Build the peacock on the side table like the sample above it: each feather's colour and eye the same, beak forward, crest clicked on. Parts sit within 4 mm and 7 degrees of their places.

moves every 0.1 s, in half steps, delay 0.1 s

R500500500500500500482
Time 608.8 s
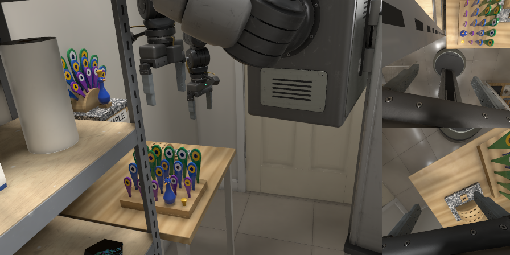C522 R501609556500600500445500417110e554515572 L481556445500600500555500583110e444467401

R494496489500496504500
R483488472500490511463
R471480449500480523500
R457472431499470537471
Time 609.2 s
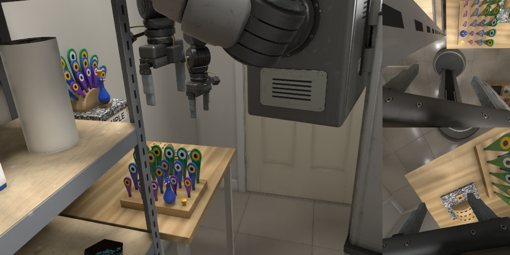C522 R498607551492600500451496413073e555515573 L481556445500600500555500583110e444467401

R448466417502460546500
R445460414506454556478e530512512
R441458411512450562500e531520514
R444458412515450565500e531534508
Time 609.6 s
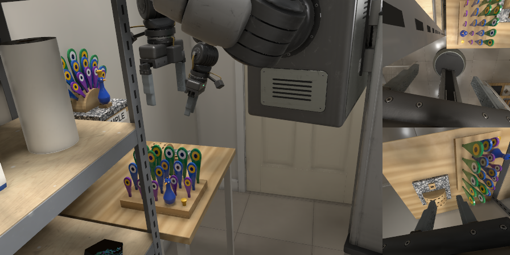C522 R486599534457590496484488402037e561518575 L482556445500600500555500583110e444467401

R444458412522454566500
R445456416527458567500
R449458421528464564500
R457460431528470558500
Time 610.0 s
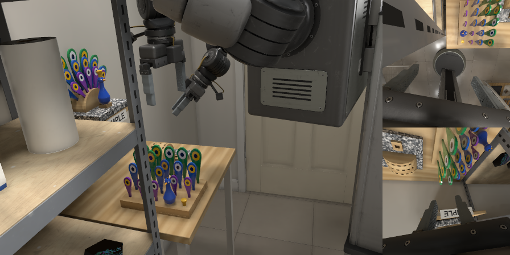C522 R475590516423564491516507402037e566532575 L481556445500600500555500583110e444467401

R461462435528476554500e524610472
R461462434530480553500e509618456
R459462430533484554500e494624438
R461462434531488550500
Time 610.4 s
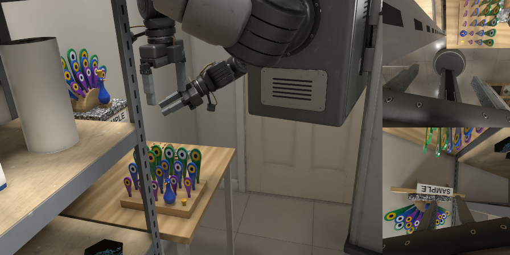C522 R467582502407535489524535409037e567554567 L482556445500600500555500583110e444467401

R463464435527492545500
R469470445522496537500
R478478457516500526500
R487486475510500515500
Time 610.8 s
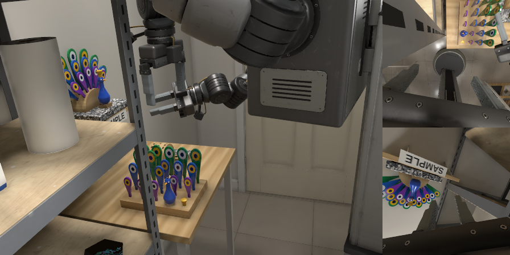C522 R460576491401513489516554418037e562569554 L481556445500600500555500583110e444467401

R493494488
hold
hold
hold
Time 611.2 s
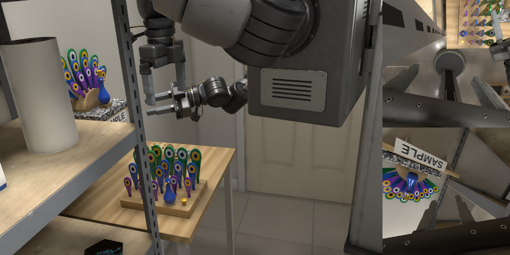C522 R460575489401510489515556419037e561570552 L481556445500600500555500583110e444467401

R522508507500500500497
R546520515500500500493
R575532525e569516519
R592538530500500500497e587514521
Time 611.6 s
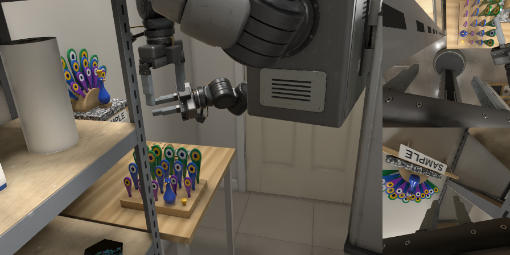C522 R468579492401511489515556419030e569572554 L481556445500600500555500583110e444467400

R602544535e600512523
R602544533501500502497e603506519
R602544533e603500519
R600544533e602492518
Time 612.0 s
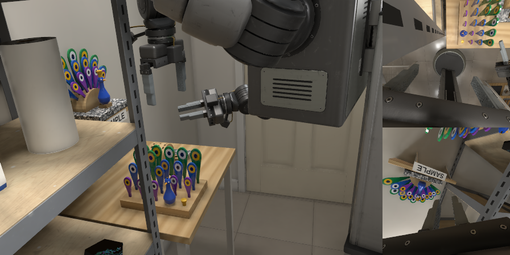C522 R489588499401510489515557419024e590574559 L482556445500600500555500583110e444467401

R590540531e591486515
R582534525e577482512
R563526519
R543520514
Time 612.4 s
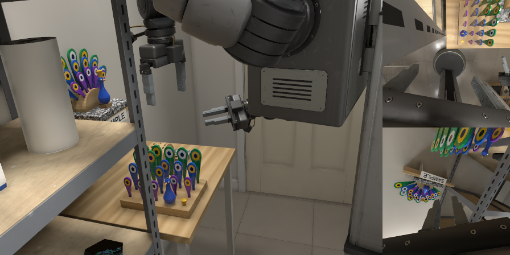C522 R506595504401510489515557419024e607570561 L482556445500600500555500583110e444467401

R520510508
R505504502
hold
hold
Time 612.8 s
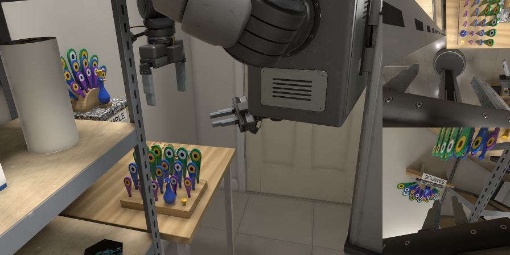C522 R509597505401510489515557419024e609570561 L481556445500600500555500583110e444467401

hold
B499500504
B498500510
B497500519
B495500527
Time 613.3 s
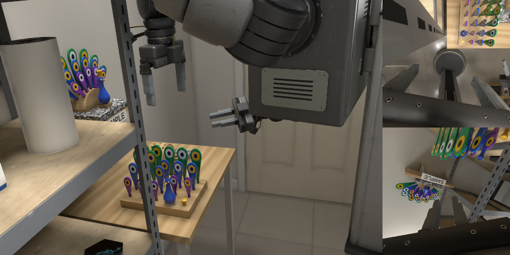C522 R508597504401510487516556419024e606570562 L482556444500600500554500584110e445467397

B493500535
L500500496 B492500541
R501498497 B491500548
B490499555
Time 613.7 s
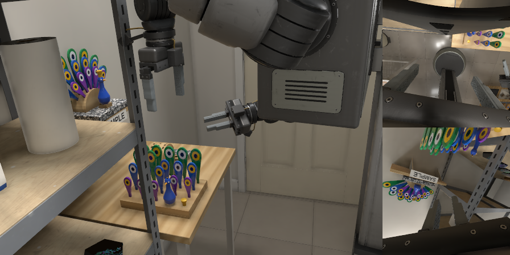C522 R502597494403510477525557421024e593570563 L483556432500600500544500590110e452467380

R499500498 B489499561
B488499567
B487499570
L501498497 B486499574
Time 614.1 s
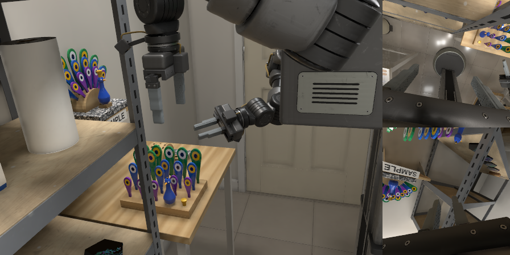C522 R495597477409510460538556427024e571570561 L487556412500600500527500596110e467467355

B485499580
R502498499 B485499582
L502500499 B484499586
B484499585
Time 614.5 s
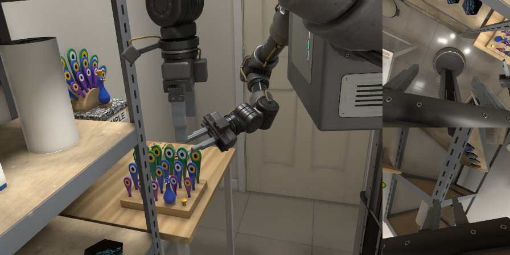C522 R490597454421510440554557438024e544570553 L498556389500600500505500600110e492467328

B483499587
B483499588
R502500499 B484499586
B484499587
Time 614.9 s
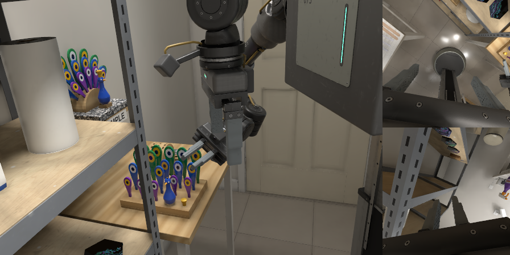C522 R492596429438510422568557453024e519570538 L515556367500600500479500598110e525467307

R500500500 B485499583
B485499581
B486499577
B486499574
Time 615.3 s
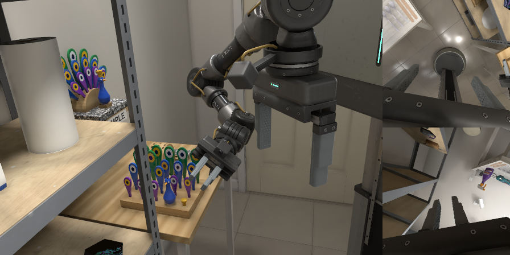C522 R499597405459510410577557471024e500570518 L536556351500600500457500590110e559467296

B487499570
B488499563
B489499557
R499500503 B490499551
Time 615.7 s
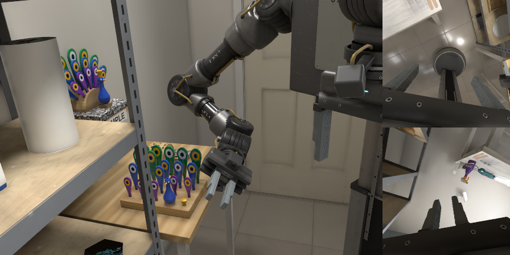C522 R509596388477510403581557487024e488570500 L556556343500600500440500580110e588467292

R499500503 B492499544
L498500501 B493499537
B494499530
R498500501 L498500501 B495499523
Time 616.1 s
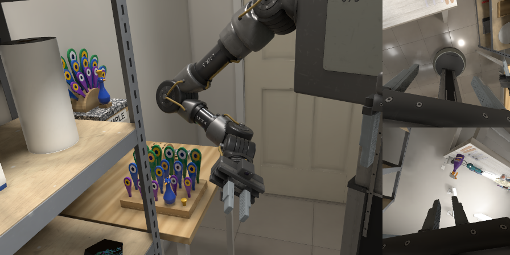C522 R516596379489510401582557497024e483570488 L569556339500600500430500572110e606467293

B497500515
R499500503 L497500503
L496500501 B496500500
B488500494
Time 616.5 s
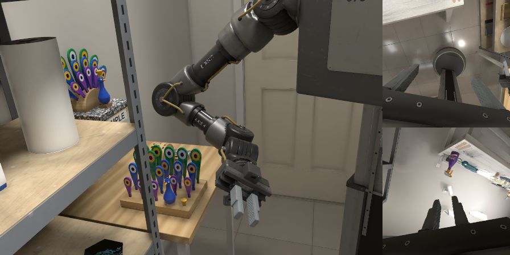C522 R519596376493510401582557500024e482570486 L573556339500600500428500569110e610467294

B477500488
B467500481
B457501475
B449501471
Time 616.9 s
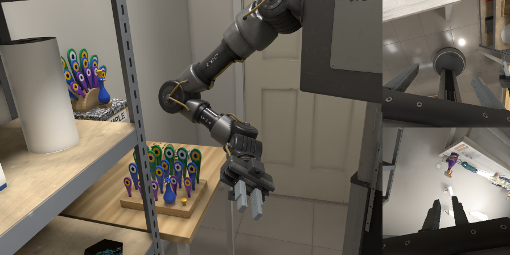C522 R524597386490510401583556497024e493570500 L577556347500600500430500572110e613467303

B441502468
R501498502 B436502467
B432502465
R503498501 B430502465
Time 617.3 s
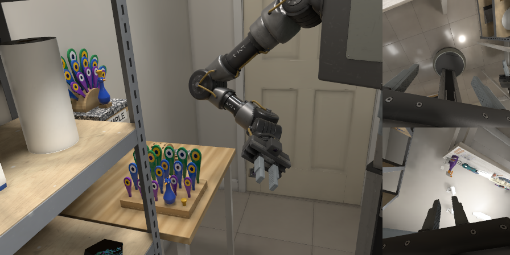C522 R539597412480510402582556489024e520570529 L587556368500600500437500578110e620467322

B430502463
L500500500 B429502463
R500500500 B432502465
B438502468
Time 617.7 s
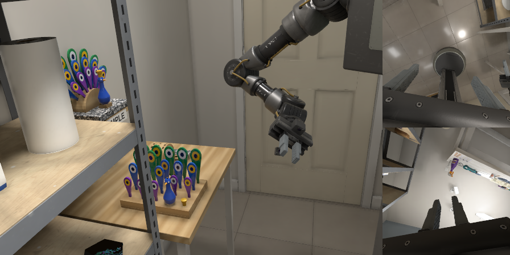C522 R559596440470510405580557481024e552570558 L603556391500600500446500584110e630467341

B443502471
B450501475
B458501479
B468501484
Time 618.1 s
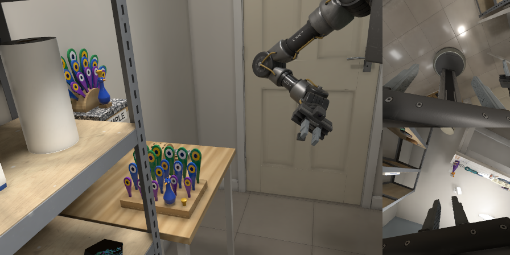C522 R577596460463510408578557474024e577570577 L617556408500600500453500588110e639467355

R496502495 L496502495 B478501489
B489500496
B500500497
B512500494
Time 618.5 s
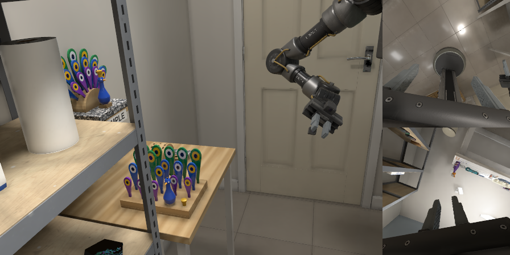C522 R584596467460510409577557472024e585570582 L622556414500600500455500589110e641467358

B523500486
B532500479
B541499472
R496502501 B550499466
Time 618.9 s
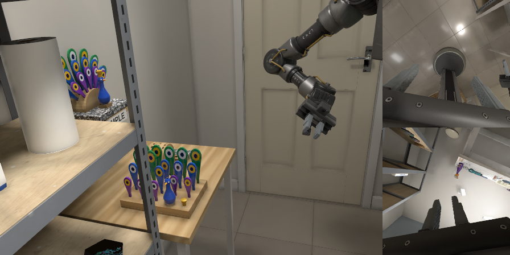C522 R574596467456510411576557469024e579570582 L610556412500600500459500591110e623467356

L496500501 B558498461
B563498458
R496502500 B567498455
B571497453
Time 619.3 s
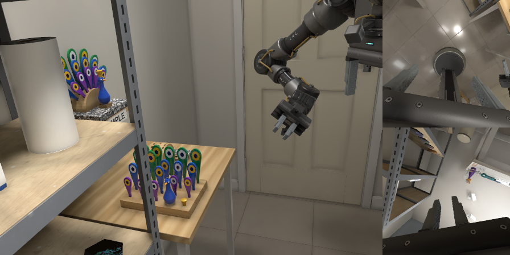C522 R550596470446510417572557460024e568570584 L579556411500600500470500595110e584467354

B571497452
B570497452
L499500503 B567497456
B563498458
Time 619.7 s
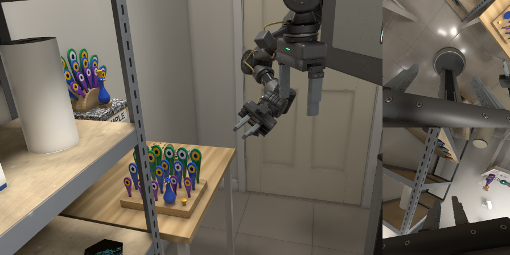C522 R522597478435510425566556451024e556570588 L542556416500600500484500599110e540467359

B559498462
B551498465
B543499470
B533499479
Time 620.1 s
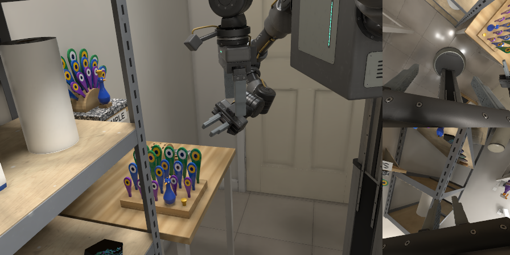C522 R500597487427510432560556444024e547570592 L514556423500600500495500600110e508467365

B524499484
R506496498500500500500 L508498497 B512500491
L508498497
hold
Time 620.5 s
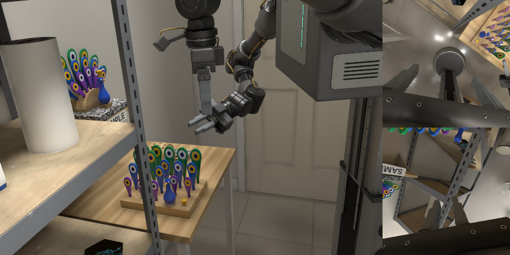C522 R493597491425510435558556441024e545570594 L504556426500600500499500600110e499467368

R506498498
hold
hold
hold
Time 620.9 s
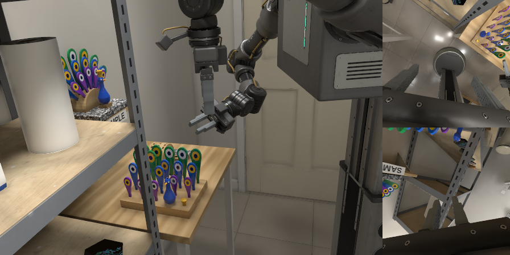C522 R494596490425510435558556441024e545570594 L505556426500600500498500600110e499467368

hold
hold
R482508498498502490500
R459518498497506475500
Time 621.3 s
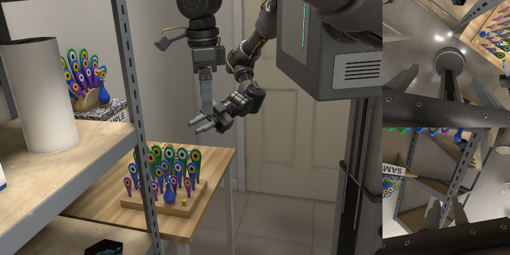C522 R494597490425511435558556441024e544570594 L505556426500600500498500600110e499467368

R434530495496510455500
R421540493494516438500
R419538496494522432500e413446485
R428534497495526434500e415442484
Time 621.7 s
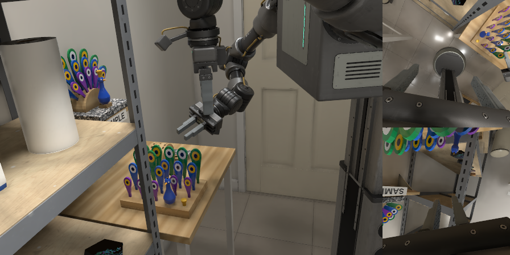C522 R480603489427534441568531434024e531563592 L505556426500600500498500600110e499467368

R440530499495528440500e425444481
R446528499497530446500
R451526501498530449500
R449528502500534449500
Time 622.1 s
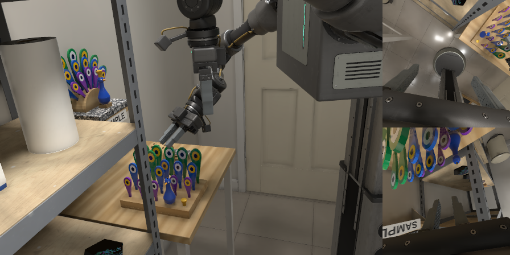C522 R467609489435559453560502420024e515551586 L505556426500600500498500600110e499467368

R448528502502538448500
R447530500504540447500
R443534502507548444500e418458394
R437538502510556441500e423464377
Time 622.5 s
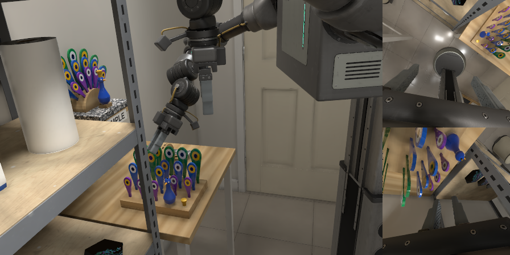C522 R456615489449580469534485407024e498542570 L505556426500600500498500600110e499467368

R437542502514560446500
R441548501516560451500
R449554502517554460500
R460558500515548467500
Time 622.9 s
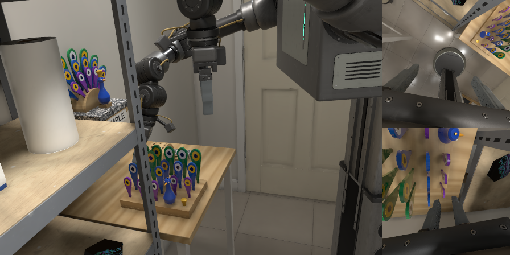C522 R442624490473596493488490401024e488540543 L505556426500600500498500600110e499467368

R477554502511534479500
R492546501506520487500
R499530503504508494500
hold
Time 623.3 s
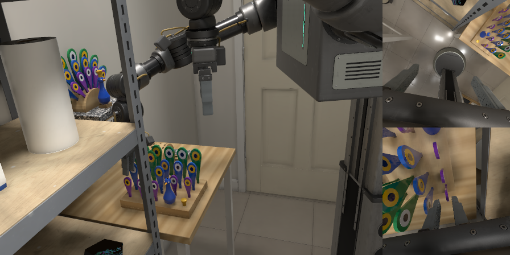C522 R437634491487599504466500406024e487543526 L505556425500600500498500600110e499467368

hold
hold
hold
hold
R497516499
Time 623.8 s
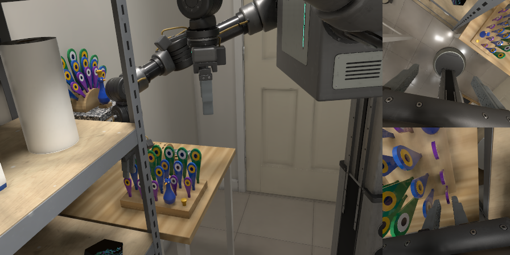C522 R438635491487599505466500406024e487543526 L505556426500600500498500600110e499467368

R495530498
R495540498
R494540500
R496534500
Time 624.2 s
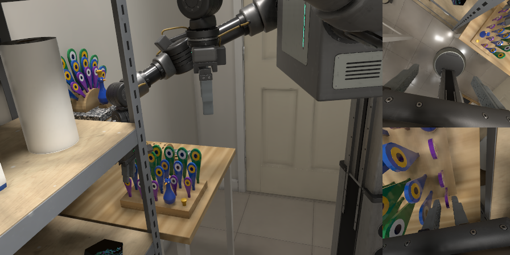C522 R437641491487599505466500406024e489547520 L505556426500600500498500600110e499467368

R496524501
R498512501
hold
hold
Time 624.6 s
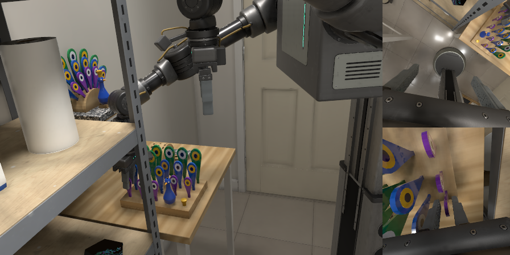C522 R436645491487599505466500406024e490548518 L505556426500600500498500600110e499467368

R500500500498500501476
hold
hold
hold
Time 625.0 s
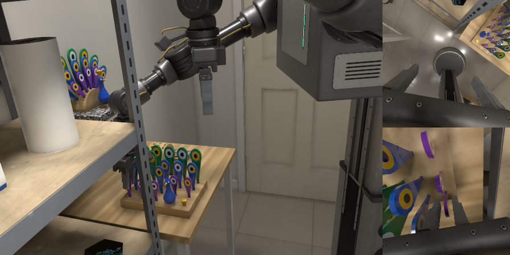C522 R436645491487599504466500406012e490548519 L505556426500600500498500600110e499467368

hold
hold
hold
hold
R500472500
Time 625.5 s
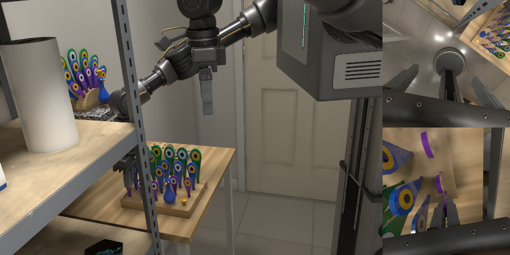C522 R436645491487599504466500406005e490548519 L505556426500600500498500600110e499467368

R500442500
R503412503499492503500e479450565
R507396508496482508500e479440589
R511388519496474512500e486436606
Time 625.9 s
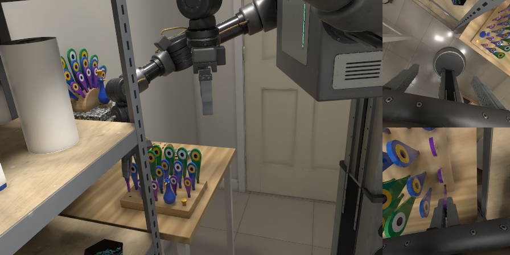C522 R436630491483599503472498404005e486540531 L505556426500600500498500600110e499467368

R517390530492470514500
R523400545490466514500
R527412561490464514500
R531432578491462516500
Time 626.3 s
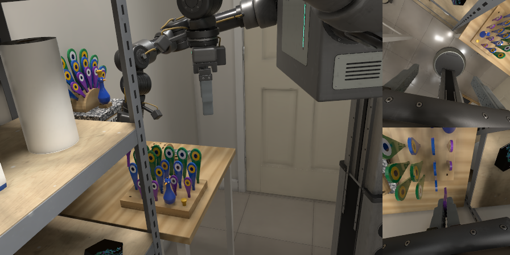C522 R441609500473596492495491401005e488530556 L505556426500600500498500600110e499467368

R536454591492460518500
R540478596492460518500
R539492601491460516500e594498638
R540504602489460517500e607502629
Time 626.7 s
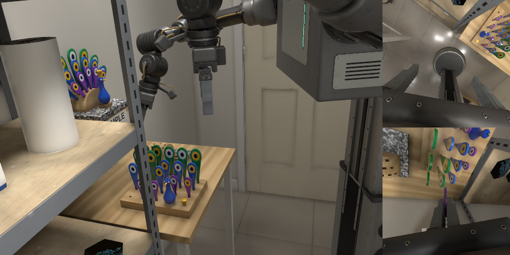C522 R449603519465591479524487404005e504528585 L505556426500600500498500600110e499467368

R538510603490458519500e616504617
R537518601490458519500e615506598
R534520603490460519500e609498581
R534522603491460521500
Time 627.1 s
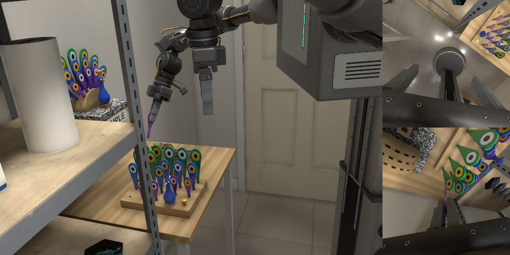C522 R456606540463585462552485416005e526528605 L505556426500600500498500600110e499467368

R534524603491460521500
R532524599490460519500
R530526600492462518500
R531530602492464518500
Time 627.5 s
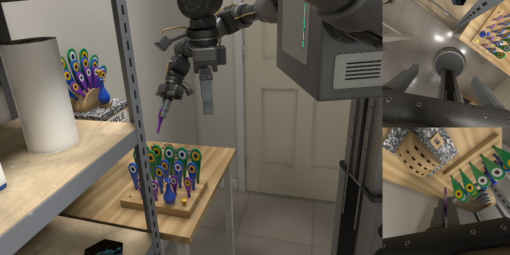C522 R463611561465577446576489435005e542527613 L505556426500600500498500600110e499467368

R530534600491466516500
R528542594493466515500
R524550583495470515500
R515562552494474513500
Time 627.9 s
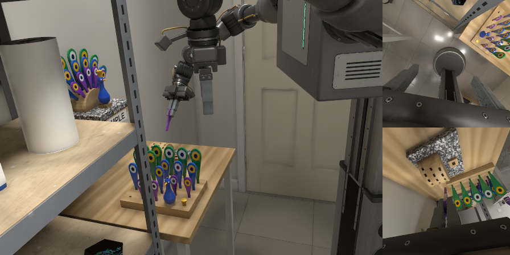C522 R469619580470570434589496455005e542531613 L505556426500600500498500600110e499467368

R506568521495478510500
R496558495498484505500
R493540486499492503500
R495520487501496502500
